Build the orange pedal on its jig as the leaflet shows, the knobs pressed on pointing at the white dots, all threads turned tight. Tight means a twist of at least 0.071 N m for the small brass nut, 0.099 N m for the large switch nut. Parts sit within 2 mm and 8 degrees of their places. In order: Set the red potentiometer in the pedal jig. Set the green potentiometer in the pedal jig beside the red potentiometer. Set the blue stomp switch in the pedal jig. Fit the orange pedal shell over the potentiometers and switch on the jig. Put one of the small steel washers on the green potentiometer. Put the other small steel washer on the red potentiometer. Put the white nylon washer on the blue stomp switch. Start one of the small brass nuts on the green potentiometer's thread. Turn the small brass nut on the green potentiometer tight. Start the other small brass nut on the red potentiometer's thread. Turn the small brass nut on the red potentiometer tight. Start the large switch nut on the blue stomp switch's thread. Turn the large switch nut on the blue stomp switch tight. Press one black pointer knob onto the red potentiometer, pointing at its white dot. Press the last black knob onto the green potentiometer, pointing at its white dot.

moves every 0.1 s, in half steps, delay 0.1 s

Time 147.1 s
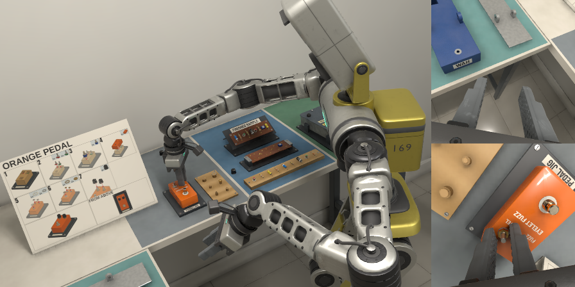C532 R437734566500600500492500400017e499678603 L461707459428567514519500598040e545664394

R500500500500474500500
R500500500
hold
R500500500500510500495
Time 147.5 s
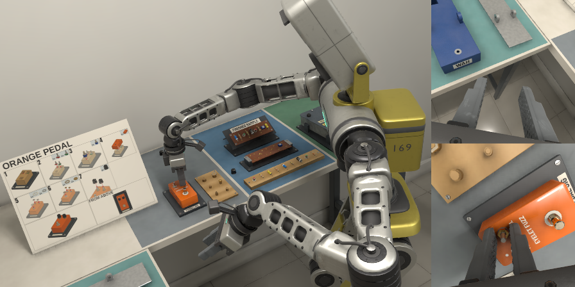C532 R437734566500600500513500401017e499677603 L461707459428567514519500598040e545664394

R500500500500548500500e501510497
R500500500500590500496
R500500500500610500500
R500500500500614500500
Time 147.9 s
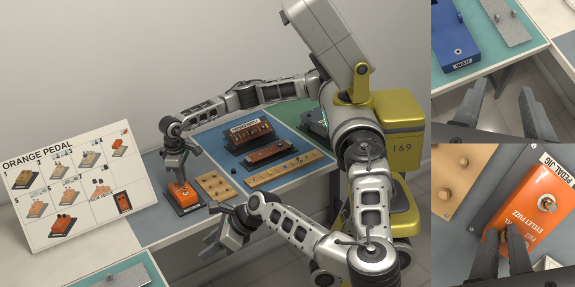C532 R437734566500600500468500405012e499679603 L461708459428568514519500598040e545664394

R500500500500616500500
R500500500500616500500
R500500500500614500500
R500500500500614500500
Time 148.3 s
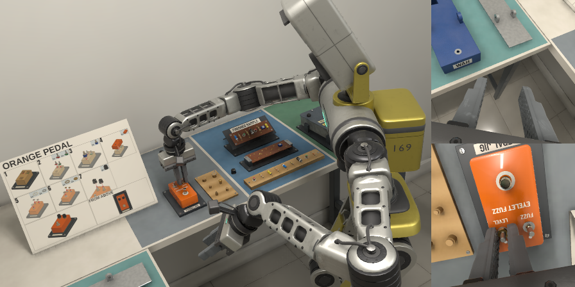C532 R437734566500600500407500463012e499680602 L461707459428567514519500598040e545664394

R500500500500614500500
R500500500500614500500e501514494
R500500500500614500500
R500500500500614500500
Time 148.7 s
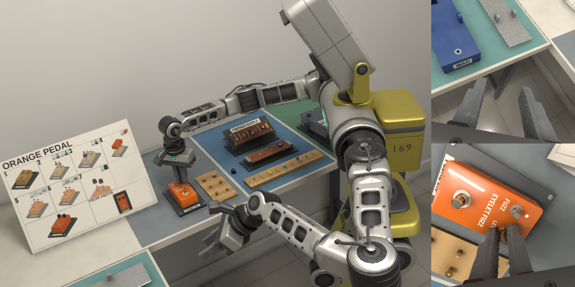C532 R437734566500600500411500546012e499682602 L461708459428567514519500598040e545664394

R500500500500616500500
R500500500501616502500
R500500500500614500500
R500500500500614500500
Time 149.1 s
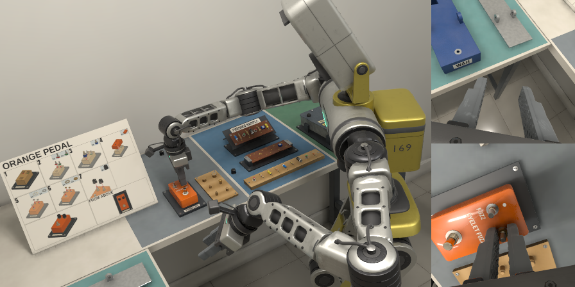C532 R437734566500600500478500598012e500684601 L461707459428567514519500598040e545664394

R500500500500614500500e502516492
R500500500500614500500
R500500500500614500500
R500500500502614499500
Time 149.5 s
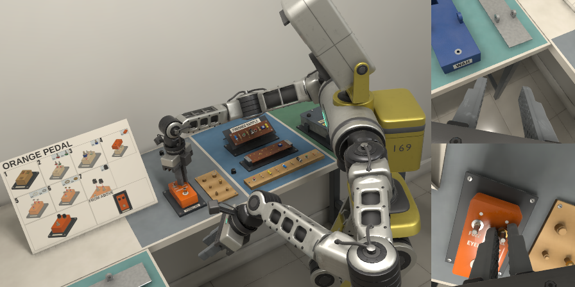C532 R437734566500600499559501580012e500687600 L461707459428567514519500598040e545664394

R500500500502614499500
R500500500500600500510
R500500500500520500505
R500500500500434500500
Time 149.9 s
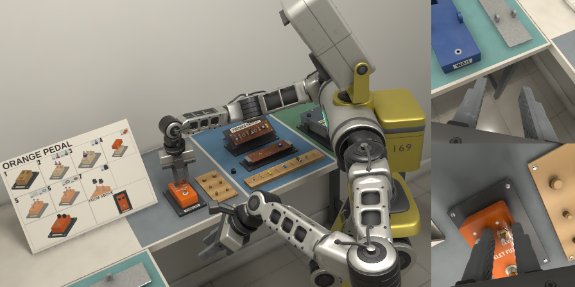C532 R437734566500600500598500521022e501689598 L461707459428567514519500598040e545664394

R500500500500394500500
R500500500500386500500
R500500500500386500500
R500500500500388500500e499494503
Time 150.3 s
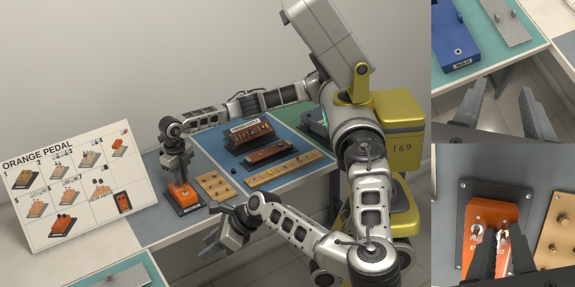C532 R437734566500600500556500583017e500687600 L461707459428567514519500598040e545664394

R500500500500388500500
R500500500499386498500
R500500500500386500500
R500500500500386500500
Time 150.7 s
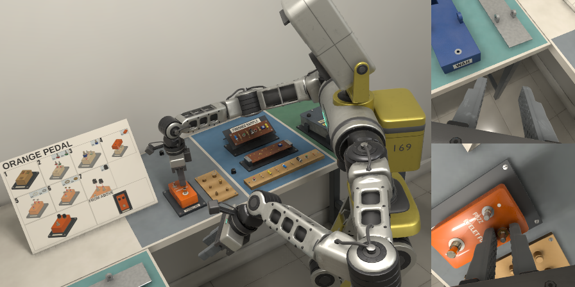C532 R437734566501600500474500597017e500684600 L461707459428567514519500598040e545664394

R500500500500386500500
R500500500500386500500
R500500500500386500500
R500498500499388498500
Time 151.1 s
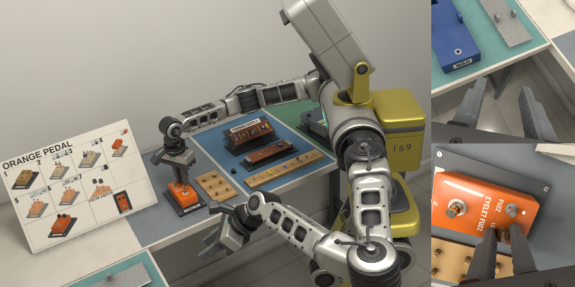C532 R437734566500600501410500544017e499682602 L461707459428567514519500598040e545664394

R500498500499388498500
R500500500500386500500
R500502500500386500500e501500502
R500500500500394500500
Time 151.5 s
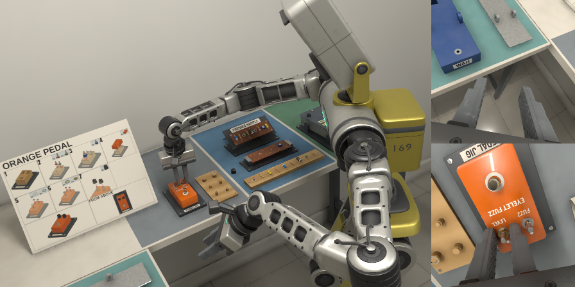C532 R437734566500600501404500471017e499680602 L461707459428567514519500598040e545664394

R500500500500434500500
R500500500500476500500
R500500500
hold
